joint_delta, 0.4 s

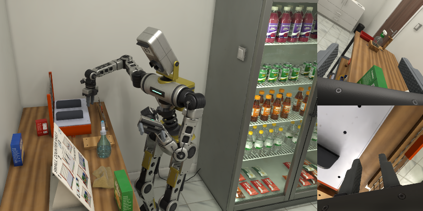R joints 79 117 -86 120 -93 81 74, 228 -519 993, 3 -8 -100, -94 -33 -1, 30. L joints 11 0 -41 136 -89 -102 -121, 361 239 1133, 57 82 -6, 77 -50 39, 104. Torso joints 462. Base. Camera 1222 1125 1849, -64 -64 -41, -72 69 4

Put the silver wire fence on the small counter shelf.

R516563451511499485625500 L498502500499501500504500 T502 B500500500
